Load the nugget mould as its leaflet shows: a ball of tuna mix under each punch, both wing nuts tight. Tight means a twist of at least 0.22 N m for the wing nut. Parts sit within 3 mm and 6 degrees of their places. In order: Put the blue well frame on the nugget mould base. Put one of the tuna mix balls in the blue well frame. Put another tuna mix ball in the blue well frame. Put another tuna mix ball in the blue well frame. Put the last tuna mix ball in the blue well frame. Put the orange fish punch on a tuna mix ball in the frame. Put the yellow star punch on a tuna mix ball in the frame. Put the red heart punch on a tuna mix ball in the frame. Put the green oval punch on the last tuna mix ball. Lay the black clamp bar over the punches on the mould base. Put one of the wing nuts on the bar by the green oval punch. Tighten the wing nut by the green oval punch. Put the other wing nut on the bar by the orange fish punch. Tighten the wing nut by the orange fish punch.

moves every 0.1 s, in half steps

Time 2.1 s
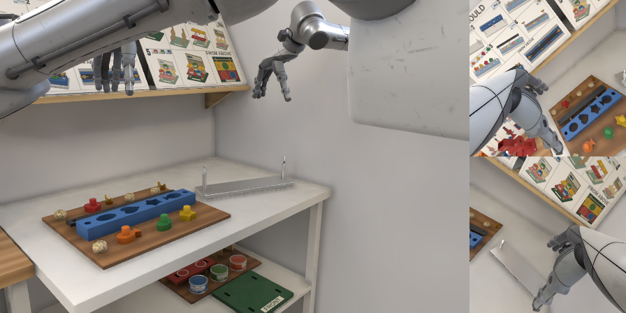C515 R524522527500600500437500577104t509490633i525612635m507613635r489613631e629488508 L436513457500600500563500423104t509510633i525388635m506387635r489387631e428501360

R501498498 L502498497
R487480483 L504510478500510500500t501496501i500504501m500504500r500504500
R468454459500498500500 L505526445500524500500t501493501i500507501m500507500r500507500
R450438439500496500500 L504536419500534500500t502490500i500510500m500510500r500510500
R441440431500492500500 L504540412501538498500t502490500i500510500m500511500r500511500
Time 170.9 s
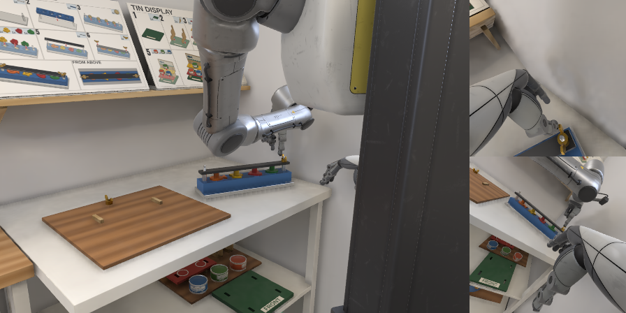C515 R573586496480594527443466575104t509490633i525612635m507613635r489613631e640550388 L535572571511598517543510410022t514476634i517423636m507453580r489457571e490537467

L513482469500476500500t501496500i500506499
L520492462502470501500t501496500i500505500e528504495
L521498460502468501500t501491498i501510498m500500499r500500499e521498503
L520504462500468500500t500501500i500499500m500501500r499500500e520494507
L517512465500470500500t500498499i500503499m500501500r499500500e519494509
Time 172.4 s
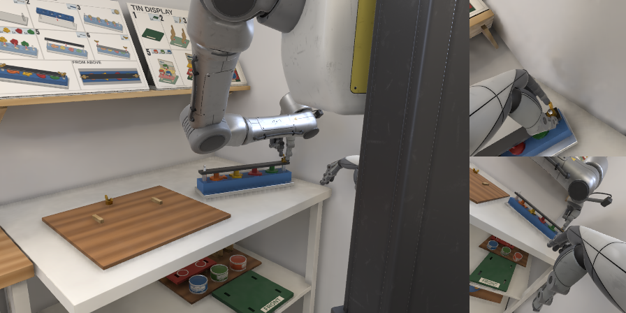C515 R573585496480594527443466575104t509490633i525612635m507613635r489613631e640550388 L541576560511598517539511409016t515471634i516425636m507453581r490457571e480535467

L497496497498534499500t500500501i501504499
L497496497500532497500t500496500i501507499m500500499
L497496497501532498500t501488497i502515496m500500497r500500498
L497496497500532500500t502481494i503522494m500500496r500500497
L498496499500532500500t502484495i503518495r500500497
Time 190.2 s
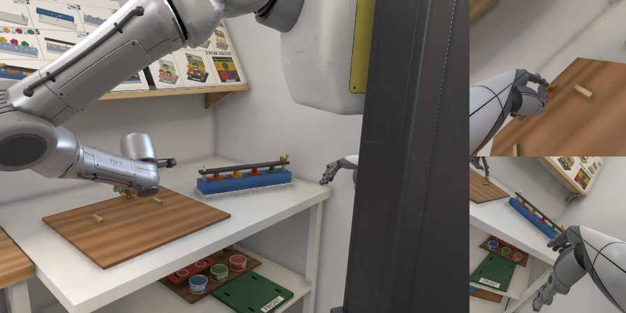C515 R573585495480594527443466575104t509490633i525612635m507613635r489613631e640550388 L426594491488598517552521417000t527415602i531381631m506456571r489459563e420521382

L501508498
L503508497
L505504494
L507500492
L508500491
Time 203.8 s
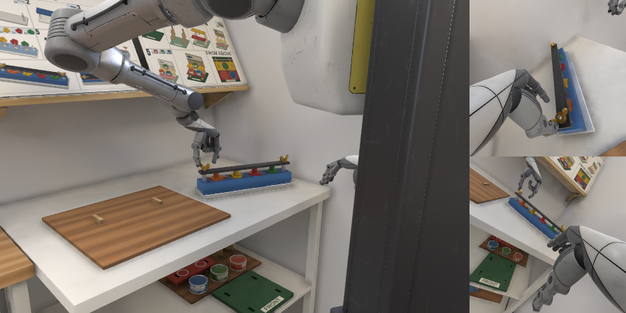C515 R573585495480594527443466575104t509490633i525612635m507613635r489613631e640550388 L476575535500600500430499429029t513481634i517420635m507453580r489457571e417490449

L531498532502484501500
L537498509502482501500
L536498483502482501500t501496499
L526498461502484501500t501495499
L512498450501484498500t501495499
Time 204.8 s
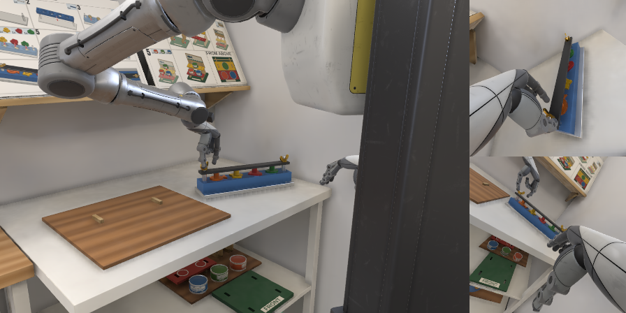C515 R573585495480594527443466575104t509490633i525612635m507613635r489613631e640550388 L477575529500600500454500411023t514475634i517420635m507453580r489457571e416501438

L475500544499484502500t499506501
L491498550502484501500
L509496545502484501500
L528498529502484501500
L537498506502484501500t501496499
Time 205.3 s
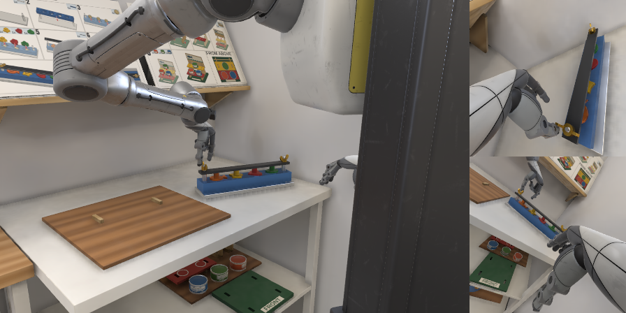C515 R573585495480594527443467575104t509490633i525612635m507613635r489613631e640550388 L475575540500600499468499405032t513484635i517420635m507453580r489457571e420505445

L540498482502484501500t501495499
L534498464500484500500t501494499
L522498450500484500500
L504500450500482500500
L483502459500482500500
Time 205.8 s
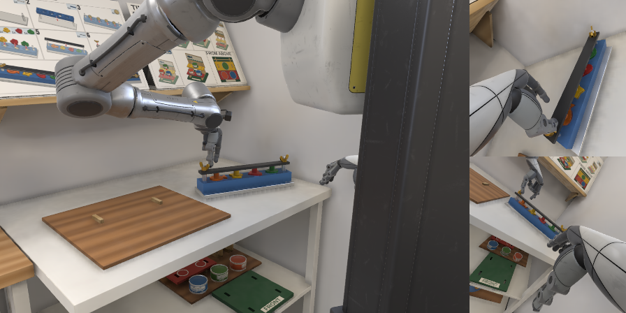C515 R573585495480594527443466575104t509490633i525612635m507613635r489613631e640549388 L481575533499600500483500402022t515474633i517420635m507453580r489457571e422512439

L464502477500484500500t499504501
L455502500500484500500t499505501e489492488
L456500523500484500500t499506501
L463498540500484500500
L482498545502484501500
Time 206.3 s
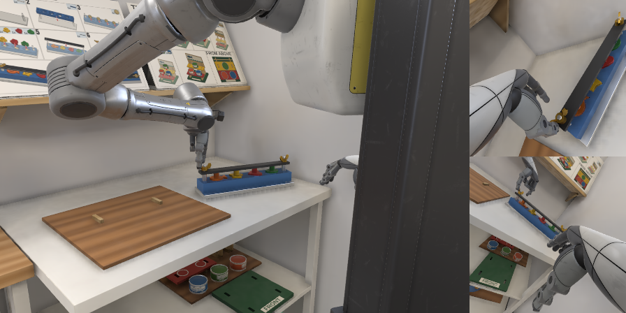C515 R573585495480594527443466575104t509490633i525612635m507613635r489613631e640550388 L471575535500600499498499400030t513483634i517420635m507453580r489457571e420512437

L504498541502484501500
L525498527502484501500t501496500
L539496507502484501500t501495500
L544496486502484501500t501494499
L544498467500484500500t501495499
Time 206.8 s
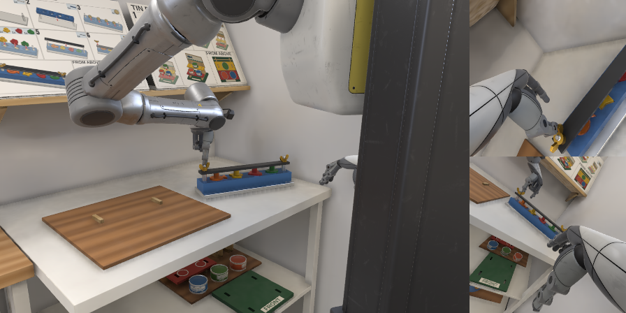C515 R573585495480594527443467575104t509490633i525612635m507613635r489613631e640550388 L475575540499600500513500401027t514480634i517420635m507453580r489457571e427517442

L530500457500484500500
L509502453500484500500e498514477
L484500460500482500500
L464500474499482502500t499505501
L451500495499484502500
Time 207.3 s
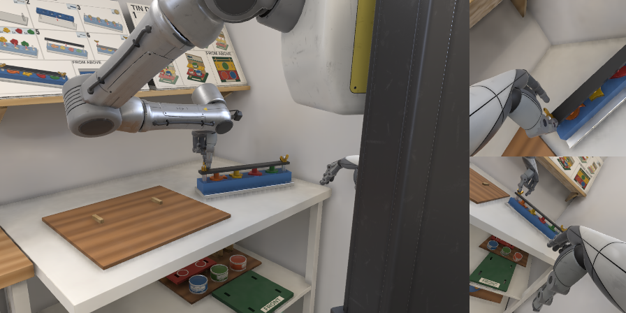C515 R573585495480594527443466575104t509490633i525612635m507613635r489613631e640550388 L475575531500600500528500404023t514475633i517420635m507453580r489457571e426521437

L449500514500484500500t499506501
L458500530500484500500
L477500539500484500500
L500498537502484501500
L523496528502484501500t501496500
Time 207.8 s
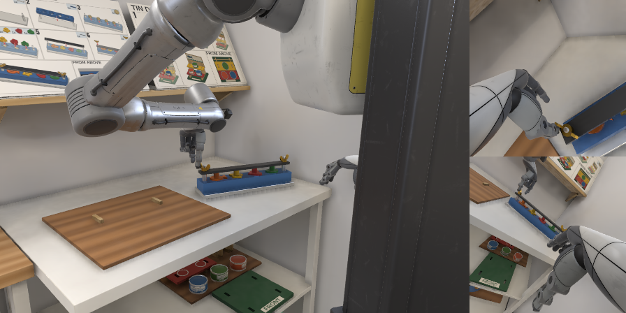C515 R573585495480594527443466575104t509490633i525612635m507613635r489613631e640550388 L467576538500600499542499409032t513484634i517420635m507453580r489457571e428521440

L541496511502484501500t501494500e532514533
L552496492502484501500
L548498475500484500500t501495500
L534500461500484500500
L512502455500484500500t500502500
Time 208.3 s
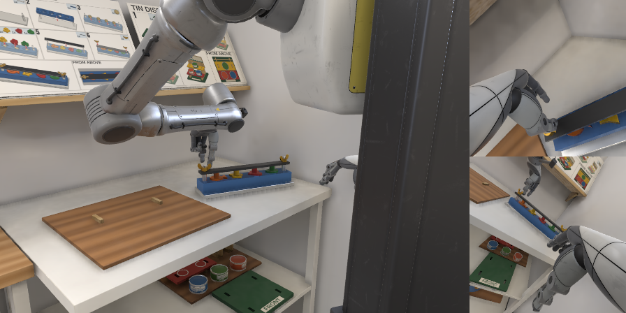C515 R573585496480594527443466575104t509490633i525612635m507613635r489613631e640550388 L476576536500600500555500416021t515474634i517420635m507453580r489457571e435526444

L487500457500484500500t499505500
L464500469499484502500t499506500
L448500487499484502500t499506500e483492486
L446500504499482502500t499505500e489488498
L455498522500484500500
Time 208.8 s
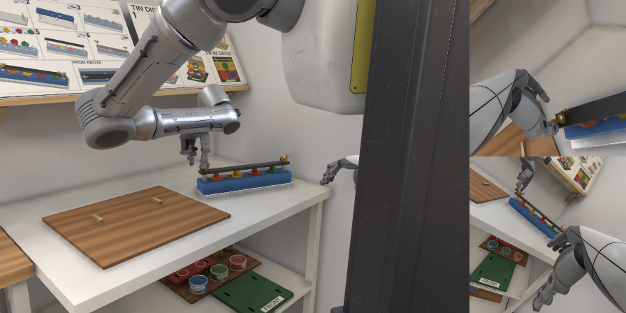C515 R573585495480594527443466575104t509490633i525612635m507613635r489613631e640550388 L467576530500600500567500426030t513482634i517420635m507453580r489457571e433527439

L477498530500484500500
L502498531500484500500t501496500
L516498524502488501500t501495500
L514498512502494501500t501494500
hold
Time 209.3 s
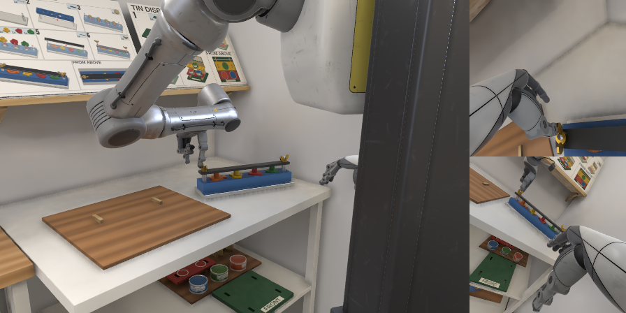C515 R573585495480594527443466575104t509490633i525612635m507613635r489613631e640549388 L465576536500600499575500434030t513482634i517420635m507453580r489457571e437528444

L504496501t501494500
hold
L503490500t501497500i500503500
L503474497t501496500i500506500
L510466488500494500500t501496500i500509500
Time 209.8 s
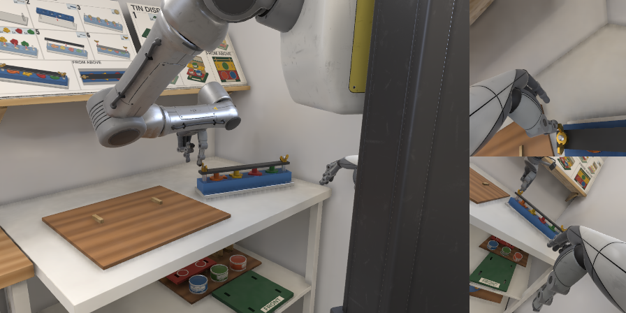C515 R573585496480594527443467575104t509490633i525612635m507613635r489613631e640549388 L465574536500600500575500434023t514477634i517422635m507453580r489457571e436527445

L528474474500484500500t501496500i500504500
L543488463500476500500t501496500i500504500
L548498460500474500500t501496500e535528509
L539512467499480502500t500497499i500503499
L520528483499490502500t501486496i502514496m500500498r500500498
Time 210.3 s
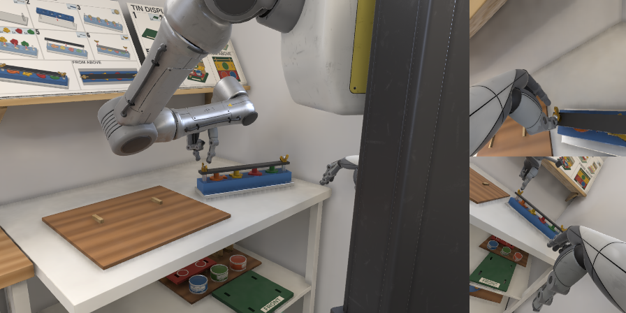C515 R573585495480594527443466575104t509490633i525612635m507613635r489613631e640550388 L474571529500600500585500448014t515471634i517429635m507453580r489457571e442532445

L507530495499514502500t500499500i499500500m500500501r500500501
L501516498500548500500t500493499i500506499m500500499r500500499
L503504497500572500500t500495499i501507498m500500497r500499497e432458465
L501498496500578500500t500490498i502512497r500500497
L503498497500576497500t500490497i502512497m500500497r500500497
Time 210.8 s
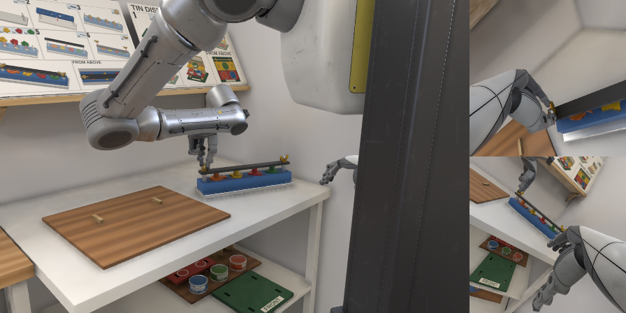C515 R573585495480594527443466575104t509490633i525612635m507613635r489613631e640550388 L475576528498600500557501418005t516464633i517433634m507452577r489456568e433527439

L503498497500574497500t500493498i501509498m500500497r500500497
L501498498501570498500t500496499i501506499m500500497e446444477
L501498498501564498500t500498500i501504499m500500497r500500497
L501498498500556497500t499500500i500502499m500500497r500499497
L501498498500550497500i500502499r500499498
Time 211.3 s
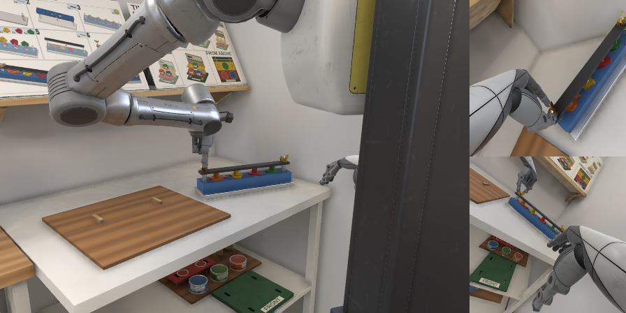C515 R573585495480594527443466575104t509490633i525612635m507613635r489613631e640550388 L475575528499600500506500400007t516465633i516431635m507452573r489456565e420514434

L501498498501536498500t499501500i500502499m499500500r500499501
L501498498500518500500t499502501i500501500m499500503r500500503
L502498501500508500500
L502498501m500501504r500501503
Lt499503500i500501500
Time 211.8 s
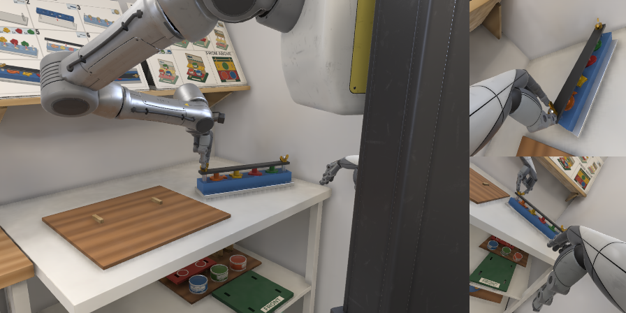C515 R573585495480594527443466575104t509490633i525612635m507613635r489613631e640550388 L475575528499600500487500401007t516465634i516430635m507453574r489456566e418510434

L502498501500494500500t499505500i500499500m500500502r500501502
L502496501500480500500t498514501i500490501m500500502r500500502
L500480500500478500500t496523501i500481500m500500502r500500503
L500456497t496523500i500480500m500500502r500500503
L499438489i500486499m500500502e482464503
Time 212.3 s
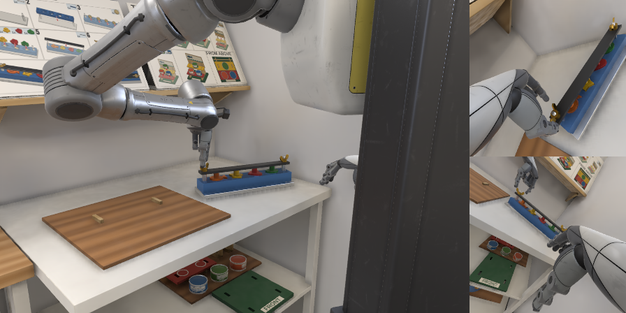C515 R573585496480594527443466575104t509490633i525612635m507613635r489613631e640550388 L475571528500600500500500400036t513485634i516413636m507453578r489456570e419511434

L496432478m500499503e474454496
L487436457e468454475
L478448436m500500501e464456450
L470458421e463454433
L468464414e462450425
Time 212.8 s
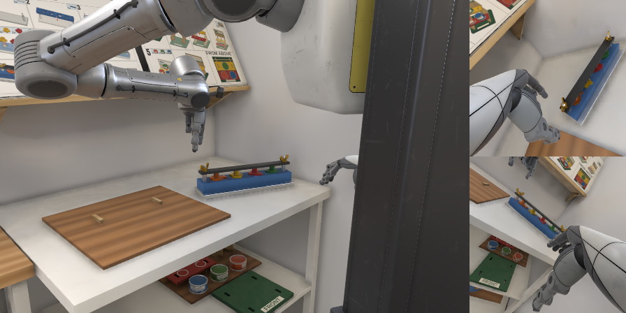C515 R573585495480594527443466575104t509490633i525612635m507613635r489613631e640549388 L470557516499600501499501400046t512492634i516406635m507453580r489456571e410500424

L468468412
L470468413
L477474429
L489486464
hold
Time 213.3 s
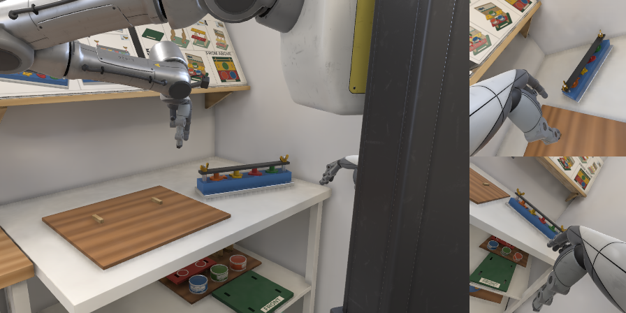C515 R573585495480594527443466575104t509490633i525612635m507613635r489613631e640550388 L463550498500600501499501400046t512492634i516406635m507453580r489456571e404488407

hold
hold
hold
L504498495
hold
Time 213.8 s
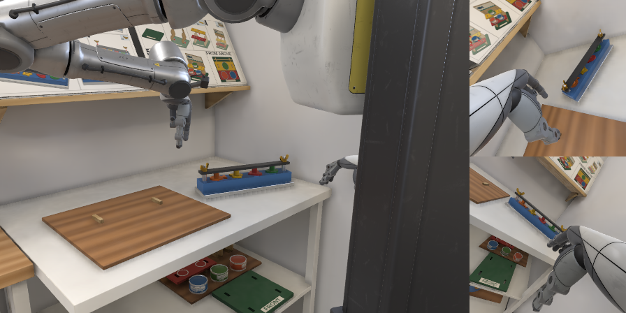C515 R573585495480594527443466575104t509490633i525612635m507613635r489613631e640550388 L463550498500600500499500400046t512492634i516406635m507453580r489456571e404488407

L503498497
hold
hold
hold
hold
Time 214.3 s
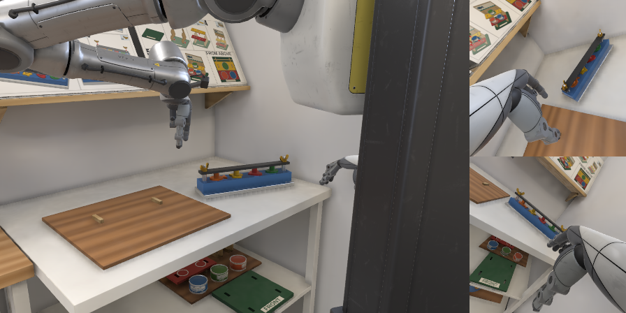C515 R573585495480594527443466575104t509490633i525612635m507613635r489613631e640550388 L463550498500600500499500400046t512492634i516406635m507453580r489456571e404488407

hold
hold
hold
hold
hold
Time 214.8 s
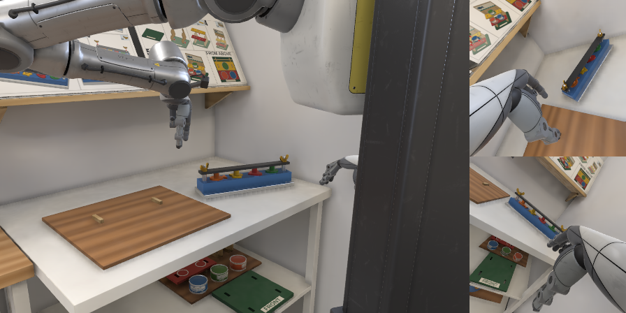C515 R573585495480594527443466575104t509490633i525612635m507613635r489613631e640550388 L463550498500600500499500400046t512492634i516406635m507453580r489456571e404488407

done
